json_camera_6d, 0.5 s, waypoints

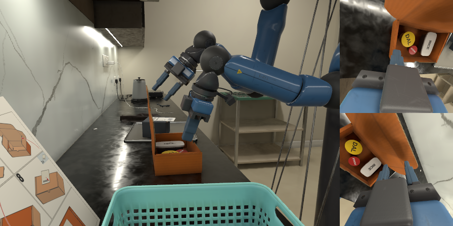R -29 -71 798, -65 75 11, -74 -66 14, 44. L 51 66 664, -28 89 36, -9 -40 91, 0. Base. Camera 1167, -1 -98 -18
{"right": {"position": [-0.029, -0.071, 0.798], "rotation": [-0.176, -0.010, -0.984, -0.735, -0.663, 0.138], "gripper": 0.044}, "left": {"position": [0.051, 0.066, 0.664], "rotation": [-0.956, -0.223, -0.192, -0.091, -0.398, 0.913], "gripper": 0.000}, "base": [0.000, 0.000, 0.000]}

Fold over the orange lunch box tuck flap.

{"right": {"position": [-0.040, -0.114, 0.786], "rotation": [0.117, 0.170, -0.979, -0.698, -0.686, -0.203], "gripper": 0.044}, "left": {"position": [0.051, 0.067, 0.664], "rotation": [-0.956, -0.223, -0.193, -0.092, -0.398, 0.913], "gripper": 0.000}, "base": [0.000, 0.000, 0.000]}
